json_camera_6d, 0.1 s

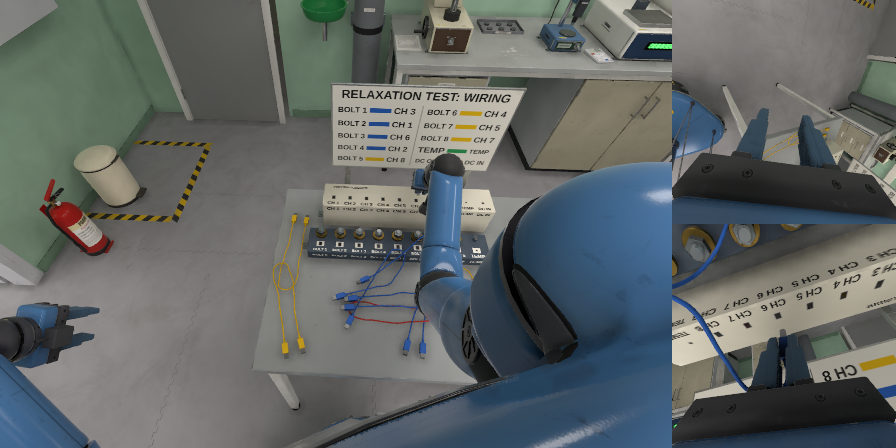R 261 -107 995, -1 10 99, -99 -16 1, 12. L -496 198 646, 6 13 99, 12 -99 12, 40. Base. Head -31 52. Camera 1756, 0 -61 -79
{"right": {"position": [0.261, -0.107, 0.995], "rotation": [-0.158, 0.982, -0.105, -0.987, -0.159, 0.005], "gripper": 0.012}, "left": {"position": [-0.496, 0.198, 0.646], "rotation": [-0.991, -0.113, 0.077, 0.122, -0.985, 0.121], "gripper": 0.040}, "base": [0.000, 0.000, 0.000], "head": [-0.539, 0.912]}

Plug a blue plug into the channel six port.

{"right": {"position": [0.262, -0.102, 1.016], "rotation": [-0.048, 0.997, -0.067, -0.998, -0.046, 0.035], "gripper": 0.000}, "left": {"position": [-0.496, 0.198, 0.646], "rotation": [-0.991, -0.113, 0.078, 0.122, -0.985, 0.121], "gripper": 0.040}, "base": [0.000, 0.000, 0.000], "head": [-0.538, 0.912]}
